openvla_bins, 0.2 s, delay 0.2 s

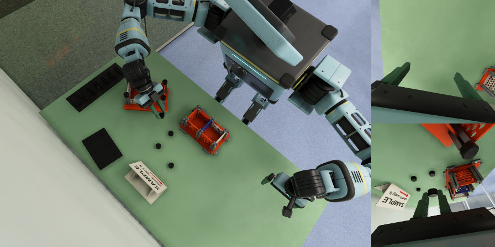R -103 -41 996, 39 73 55, 70 -63 34, 23. L 335 254 877, -8 40 91, -74 -64 21, 110. Base. Camera 1028, 8 -40 -91

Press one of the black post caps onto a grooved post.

158 129 133 130 120 105 0 128 128 128 128 128 128 255 128 128 128
